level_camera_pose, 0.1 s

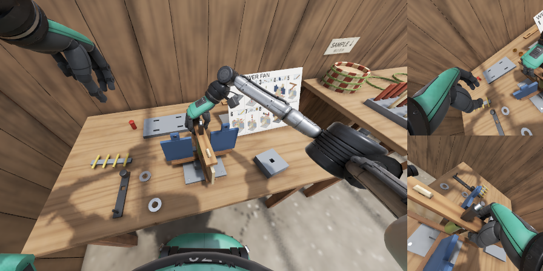R -21 390 368, 0 100 -4, -98 0 -21, 16, tips 16 30 124, 24 60 125, 6 60 125, -10 41 60, -21 40 55. L -220 159 272, 0 100 3, 22 3 -97, 29, tips 15 -25 125, 24 -69 125, 7 -69 125, -10 -40 66, -21 -39 60. Base. Head 1 42. Camera 560, 0 75 66, 100 0 0
R495598342500600496402500479016t500500500i500500500m500500500r500500500l500500500 L445540318500600503522503403029t500500500i500500500m500500500r500500500l500500500 B500500500 E500500

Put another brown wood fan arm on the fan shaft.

R495598342501600495402500479015t500500501i499498499r499500503l500500502 Li500501500l500500499
